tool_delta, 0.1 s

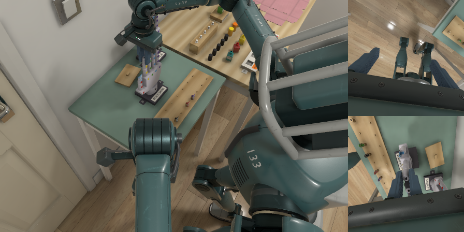R -63 660 646, 0 100 0, -84 0 54, 14. L -12 567 189, 0 100 0, 25 0 97, 110. Base. Camera 877, 5 84 54, 100 -5 0

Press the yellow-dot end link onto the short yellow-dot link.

R501500496500500500486 L499500500 B500500500
